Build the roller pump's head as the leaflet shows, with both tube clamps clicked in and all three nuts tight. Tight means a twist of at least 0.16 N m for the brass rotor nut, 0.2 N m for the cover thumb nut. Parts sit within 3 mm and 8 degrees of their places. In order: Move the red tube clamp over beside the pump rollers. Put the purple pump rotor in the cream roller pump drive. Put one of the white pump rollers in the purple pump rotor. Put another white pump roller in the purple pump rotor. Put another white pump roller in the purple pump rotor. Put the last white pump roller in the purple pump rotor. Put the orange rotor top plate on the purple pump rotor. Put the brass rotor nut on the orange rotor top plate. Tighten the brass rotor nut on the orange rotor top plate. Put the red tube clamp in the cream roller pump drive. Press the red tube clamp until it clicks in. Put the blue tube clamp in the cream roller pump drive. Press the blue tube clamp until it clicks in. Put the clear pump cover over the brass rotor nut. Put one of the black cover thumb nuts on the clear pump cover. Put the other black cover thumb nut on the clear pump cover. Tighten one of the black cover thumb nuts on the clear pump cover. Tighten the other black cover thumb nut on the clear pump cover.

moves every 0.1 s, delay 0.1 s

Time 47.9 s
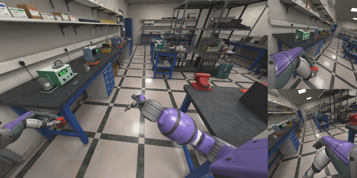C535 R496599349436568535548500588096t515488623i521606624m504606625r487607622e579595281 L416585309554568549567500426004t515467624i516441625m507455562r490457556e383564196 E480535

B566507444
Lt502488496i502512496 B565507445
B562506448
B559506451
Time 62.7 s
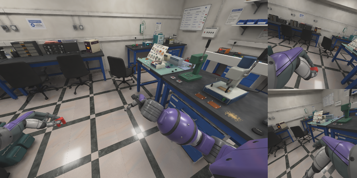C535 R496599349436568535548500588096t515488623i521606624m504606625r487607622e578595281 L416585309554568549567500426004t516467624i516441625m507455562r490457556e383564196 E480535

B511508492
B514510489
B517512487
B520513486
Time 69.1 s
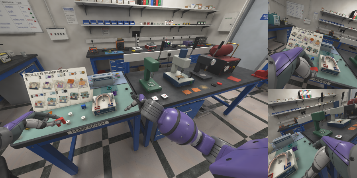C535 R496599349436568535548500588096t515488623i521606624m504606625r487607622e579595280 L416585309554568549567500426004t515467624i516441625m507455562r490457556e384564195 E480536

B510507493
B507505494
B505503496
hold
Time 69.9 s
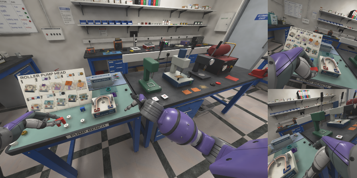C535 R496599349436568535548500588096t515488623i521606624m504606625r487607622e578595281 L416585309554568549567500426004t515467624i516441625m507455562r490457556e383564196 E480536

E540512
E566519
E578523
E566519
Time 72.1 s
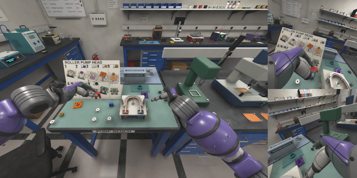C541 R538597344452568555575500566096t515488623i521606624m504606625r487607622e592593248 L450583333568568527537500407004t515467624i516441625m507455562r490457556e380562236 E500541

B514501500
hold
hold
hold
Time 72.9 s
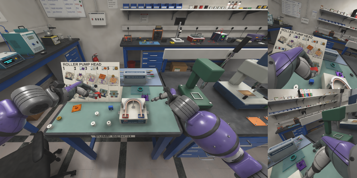C541 R538597344452568555575500566096t515488623i521606624m504606625r487607622e591593251 L449583334568568527537500407004t515467624i516441625m507455562r490457556e379562239 E500541

hold
hold
hold
Ri499500500m500487500r500495501
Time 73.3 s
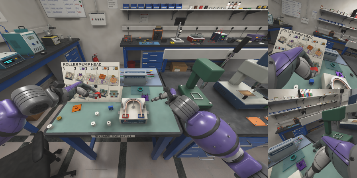C541 R538597344452568555575500566096t515488623i521606624m504606625r487607622e591593251 L449583334568568527537500407004t515467624i516441625m507455562r490457556e379562239 E500541

Ri496500500m500461491r500472499
Ri495500500m501443468r501440477
Ri495500500m502453453r502441452
Rm502476459r504465447
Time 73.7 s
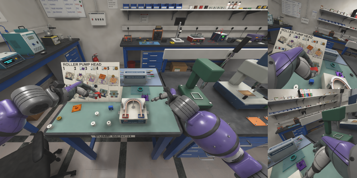C541 R538597344452568555575500566078t515488623i517605624m505557606r485560612e591593251 L450583334568568527537500407004t515467624i516441625m507455562r490457556e379562239 E500541

hold
hold
hold
hold
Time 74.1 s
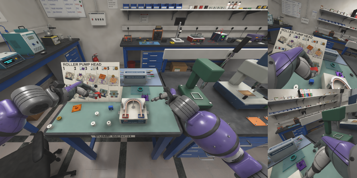C541 R538597344452568555575500566072t515488623i515605624m506544575r490540567e591593251 L449583334568568527537500407004t515467624i516441625m507455562r490457556e379562239 E500541

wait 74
Rt500505502i500490502 L492509499500502500500
Rt500510502i500484502 L483518498500505500500
Rt500512501i500484501 L473528496500508499500
Rt500512500i500489500 L469532495500510499500
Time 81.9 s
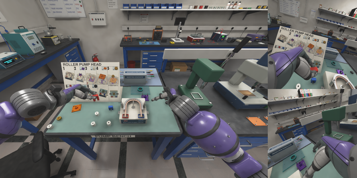C541 R538596344452568555575500566057t515495625i515591626m506544575r490540567e591593251 L443589333570568523531500405004t515467624i516441625m507455562r490457556e376555235 E500541

Ri500489500 L469532496500509499500
Ri500488500 L471529497500508500500
Rt500502498i500490500 L472528498500507500500e501505498
Rt500508500i500495500 L471529498500507500500e506528491
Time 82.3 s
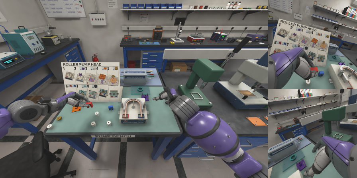C541 R538597344452568555575500566042t515504625i515579626m506544575r490540567e591593251 L433600331572568515521500402004t515467624i516441625m507455562r490457556e374548234 E500541

Rt500512500i500498500 L470531496500508500500e511543488
Rt500512500 L468532495500510500500e515545492
Rt500507500i501490499m500500499r500500499 L466536495500510500500e517543499
Rt500499500i500499500 L471531496501509499500e516533506
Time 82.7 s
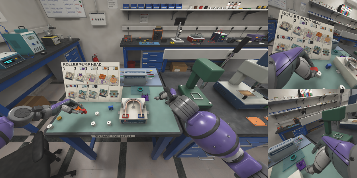C541 R538597344452568555575500566027t515517624i515574625m506544574r490540566e591593251 L418615329574567505507499400004t515467624i516441625m507455562r490457556e380567231 E500541

Rt500502500 L478529496500508500500
L487521498
Rm500500501 L494521499500502501500
L498514500
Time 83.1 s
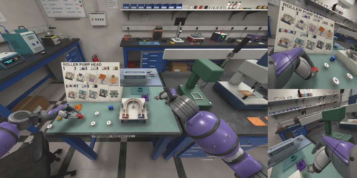C541 R538597344452568555575500566026t515518624i515574626m506544574r490540566e591593251 L411625328575567500500500400004t515467624i516441625m507455562r490457556e384574233 E500541

hold
hold
hold
hold
L500502500
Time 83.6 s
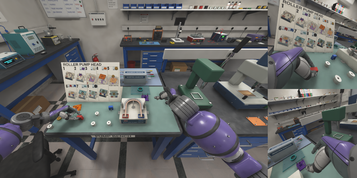C541 R538597344452568555575500566026t516518624i515575626m506544575r490540566e591593251 L411627328574567499499500400004t515467624i516441625m507455562r490457556e386576234 E500541

L500504500
L500505500
L500504500
hold
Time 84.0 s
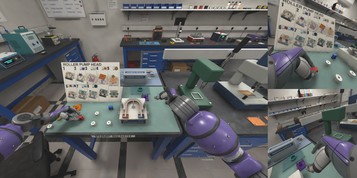C541 R538597344452568555575500566026t516518624i515575626m506544575r490540566e591593251 L411629328574567500499500400004t516467624i516441625m507455562r490457556e386577235 E500541

L500500500
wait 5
Lt500490497i502510497
Lt500496499i501504499
Lt500501500i500499500
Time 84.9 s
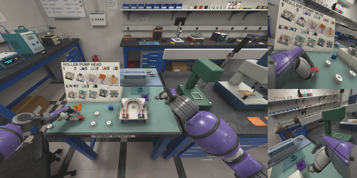C541 R538597344452568555575500566026t516518624i515575626m506544575r490540566e591593251 L411629328574567499500500400004t516467624i516441625m507455562r490457556e386577235 E500541

hold
Lt500502500i499499500
Lt500502500i499498500
Lt500505500i499495500m500500501
Lt500506500i500493500m500500502r500502505
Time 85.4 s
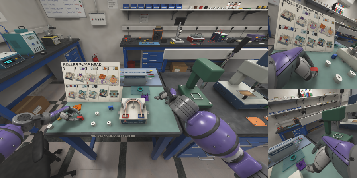C541 R538597344452568555575500566026t516518624i515575626m506544575r490540566e591593251 L411629328574567499500500400008t516470624i515438626m507455562r490457556e386577235 E500541

Lm500501507r500501505
Li500497500m500501504r500501505
Lm500501508r500501505
Lm500502504r500501505
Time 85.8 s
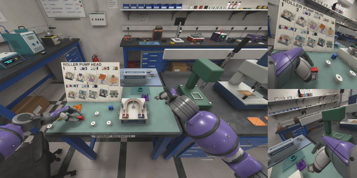C541 R538597344452568555575500566026t516518624i515575626m506544575r490540566e591593251 L411629328574567499500500400016t516475624i515432626m507456568r490458561e386577235 E500541

Rt500502500i500498500 L500499500m500501504r500501504
R498502504499497498500t500505500i500495500 L500491499m499500502
R496506509498494495500 L502481499t500501500i500499500
R494509514497491492500t500511498i501489498m500500499 L509472495500502500500t500506500i500494500
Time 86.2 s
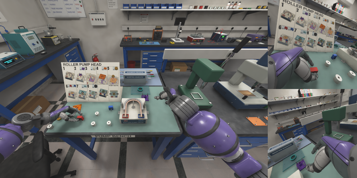C541 R538597345451570553573499568022t516521624i515572626m506544575r490540566e591592252 L411626328574567500500500400016t516475624i515431626m506458573r490460566e385575233 E500541

R493512518495488490500t499500500i500499500 L519467490500505501500i500494500m500499501
R492513521495486489500t499500500 L526464486500508501500m500499501
R491513521495486489500 L530465484500509501500
R490514521494486489500m500500501 L532464484501509501500e487469494
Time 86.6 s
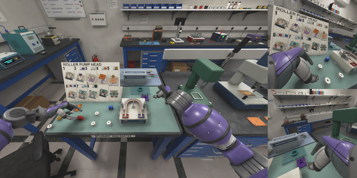C541 R535603352454579540560494580017t515524624i515569625m506544574r490540566e590589261 L419613323573568494492500400025t515481624i515425626m506457574r490460566e379565229 E500541

R490514521494486489500 L532465484501509502500e488468496
R490514521495485488500 L530466484500508502500
R490514521495485488500 L529468484500508501500
R491513521495486489500 L523473487500507500500
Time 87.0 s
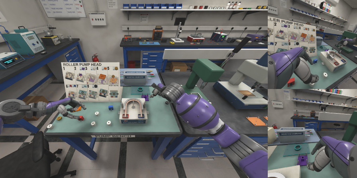C541 R531609359461588526543493590018t515524624i515570626m506544575r490540566e588585268 L431600317570570487481500402025t515481624i515425626m506456574r490460566e376554229 E500541

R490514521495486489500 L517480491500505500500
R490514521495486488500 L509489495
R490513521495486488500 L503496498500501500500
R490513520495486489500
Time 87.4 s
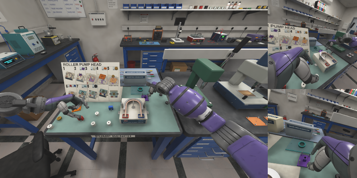C541 R528615368472595512523495597018t515524624i515570626m506544575r490540566e581581278 L438591313568571482474500403025t515481624i515425626m506456574r490460566e374548229 E500541

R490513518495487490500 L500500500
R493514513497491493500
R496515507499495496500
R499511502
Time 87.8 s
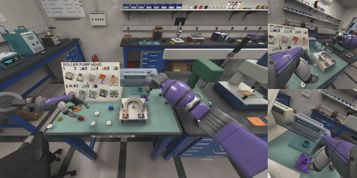C541 R524621375485599501504500600018t515524624i515570626m506544575r490540566e572576287 L439591312568571482474500403025t515481624i515425626m506456574r490460566e374548229 E500541

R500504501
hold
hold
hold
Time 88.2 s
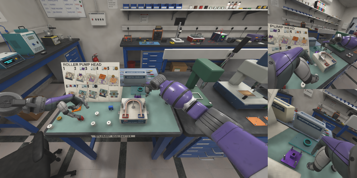C541 R524623375486599501503500600018t515524624i515570626m506544575r490540566e571576287 L438591312568571482474500403025t515481624i515425626m506456574r490460566e374548229 E500541

R501488498t500498500i499501500e506494502 L491500500
R502476494t500495500i499505500 L480500500
R507470480499498504500t500495500i500505500 L469500499
R512473465498496509500 L463500499
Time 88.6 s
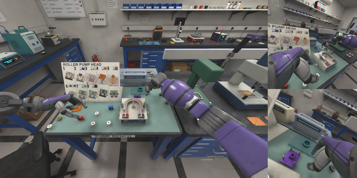C541 R524619374486599501503500600020t515522624i515571626m506544575r490540566e573574287 L435591312568571482474500403025t515481624i515425626m506456574r490460566e375550227 E500541

R516475456498495512500 L462500499e502507495
R516474453498494513500 L464500500e501503498
R516475453498494513500 L470500500
R515476454498494512500 L479501500
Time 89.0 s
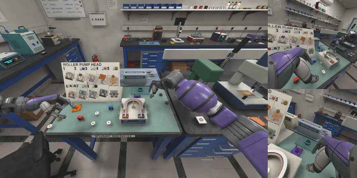C541 R529607358471596498497501600025t515519624i515575626m506544575r490540566e590575276 L419591313568571482474500403025t515481624i515425626m506456574r490460566e375554225 E500541

R516476453498494512500 L489500500
R516475452498494513500e540482461 L496500500
R516476453497494512500
R516475453497494512500
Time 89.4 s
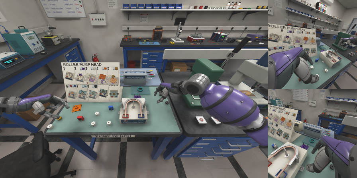C541 R535597338456589494489501599025t515519624i515575626m506544575r490540566e607570261 L413591312568571482474500403025t515481624i515425626m506456574r490460566e376555225 E500541

R516475454498494513500
R516475453498495513500
R515477456498495512500
R513479459498494511500
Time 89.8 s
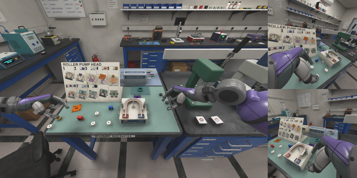C541 R541586318442580487481501598025t515519624i515575626m506544575r490540566e621555242 L413591312568571482474500403025t515481624i515425626m506456574r490460566e376555225 E500541

R510482467498495510500
R508485476499497507500
R506492487499499504500
R503497495500500502500
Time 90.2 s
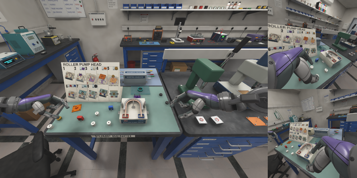C541 R545578304433572482474500597025t515519624i515575626m506544575r490540566e625526230 L413591312568571482474500403025t515481624i515425626m506456574r490460566e376555225 E500541

hold
hold
hold
B504497500
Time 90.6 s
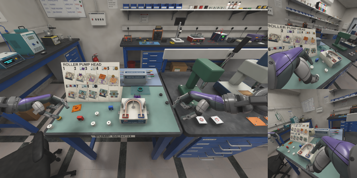C541 R545578302432571482474500597025t515519624i515575626m506544575r490540566e625523229 L413591312568571482474500403025t515481624i515425626m506456574r490460566e376555225 E500541

B512490500
B522482500
B531475499
R503501503 B538469499
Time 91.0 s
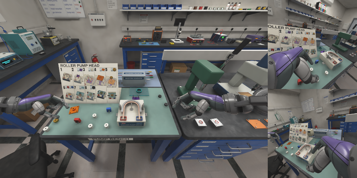C541 R546577302432571482474500597025t515519624i515575626m506544575r490540566e625523229 L414591312568571482474500403025t515481624i515425626m506456574r490460566e376555225 E500541

B541467499
B540468500
B536471500
B530475500
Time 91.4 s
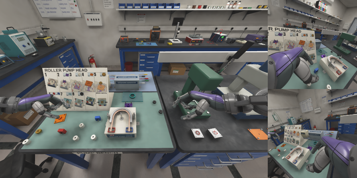C541 R546578302432571482474500597025t515519624i515575626m506544575r490540566e625523228 L413591312568571482474500403025t515481624i515425626m506456574r490460566e375555224 E500541

B521482499
B511491499
hold
hold
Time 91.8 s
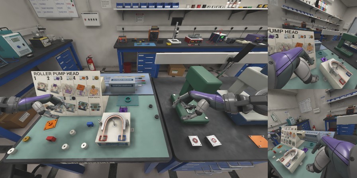C541 R545578302432571482474500597025t515519624i515575626m506544575r490540566e624523228 L413591312568571482474500403025t515481624i515425626m506456574r490460566e375554224 E500541

hold
hold
hold
hold
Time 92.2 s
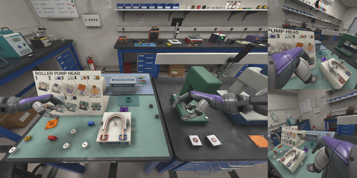C541 R545577302432571482474500597025t515519624i515575626m506544575r490540566e625523229 L413591312568571482474500403025t515481624i515425626m506456574r490460566e375555224 E500541

hold
R489499499502496499500t501504500i500496500
R477499499503492498500t501507499i501493499m500500499
R467500500504488496500t502525494i503476494m500500497r500500498e499570519
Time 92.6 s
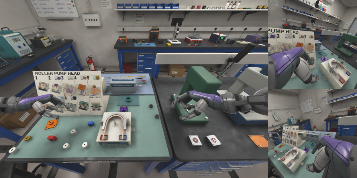C541 R541577302434572479468498595021t515522624i516572625m506544575r490540566e625529231 L413591312568571482474500403025t515481624i515425626m506456574r490460566e376555225 E500541

R464501503506487495500t500503500i500496500m500500499r501500500e489590527
R461502506508486495500t501516496i501483495m500500498r500500499e477585538
R461505508507485495500t499488503i498512503m500500502r500500501e471562544
R460507510507484494500t499491502r500500501
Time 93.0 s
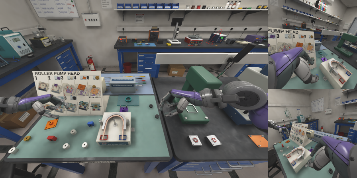C541 R526579304444579474450493586000t516536622i516557622m507544573r490540565e618561245 L413591312568571482474500403025t515481624i515425626m506456574r490460566e376554225 E500541

R461510511508484494500
R464513513508484494500
R467516515507484494500
R470519519507484494500
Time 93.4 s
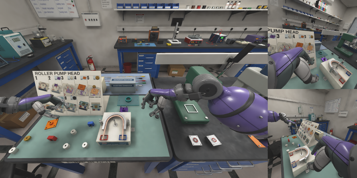C541 R513583308456585471433490573018t515524624i515570626m507544575r490540566e607571259 L413591312568571482474500403025t515481624i515425626m506456574r490460566e376554225 E500541

R472521521507484495500
R474524524508484495500
R476526526508484495500
R477527527507484495500
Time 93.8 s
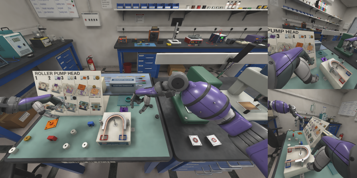C541 R502593318470591471417490554018t515524624i515570626m507544575r490540566e593576273 L413591312568571482474500403025t515481624i515425626m506456574r490460566e376554225 E500541

R477529528507484494500
R477529529508484494500
R478529528508484494500
R478529528508484495500
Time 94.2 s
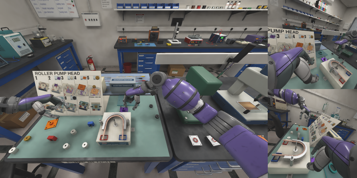C541 R493605330484595475406493532018t515524624i515570626m507544575r490540566e577577284 L413591312568571482474500403025t515481624i515425626m506456574r490460566e376554225 E500541

R478529528508485495500
R479527527507485495500e457486519
R481525524507487495500e458484516
R487523517506491496500
